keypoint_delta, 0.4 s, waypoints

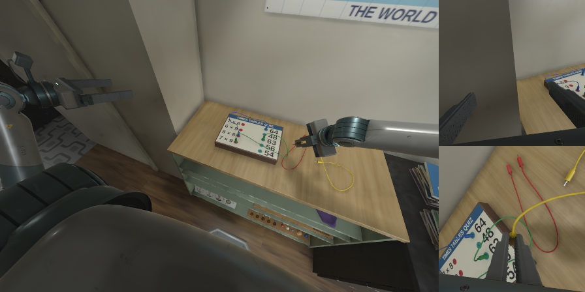R 363 524 409, 0 86 52, 21 50 -84, 11. L -367 297 484, 57 36 74, 80 -4 -59, 128. Base. Camera 1470, 0 80 60, 100 0 0

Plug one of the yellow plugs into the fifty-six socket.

R371511527573482507585463529 L499501501500499499500499499 B500500500
